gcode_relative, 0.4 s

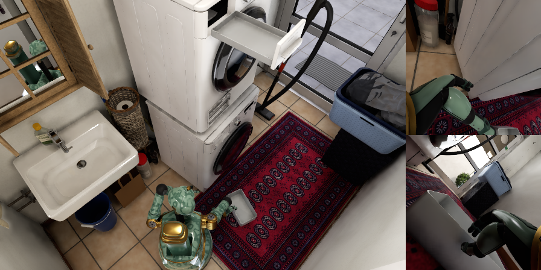R 276 -363 92, 26 -48 -84, 40 -74 55, 23, tips 13 21 104, 17 56 105, 4 56 105. L 345 -60 332, 32 -85 -42, -63 -52 58, 81, tips 13 10 103, 18 -89 104, 3 -90 105. Camera -458 -127 2267, 55 1 -83, 2 -100 0

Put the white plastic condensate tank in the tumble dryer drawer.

T1 G91 G1 X0.3 Y0.5 Z-9.0 A0.0 B0.0 C0.0 S8.8
T1 M100 (thumb) 0.2 4.6 0.1
T1 M100 (index) 0.0 -7.3 0.1
T1 M100 (middle) 0.1 -6.1 0.1
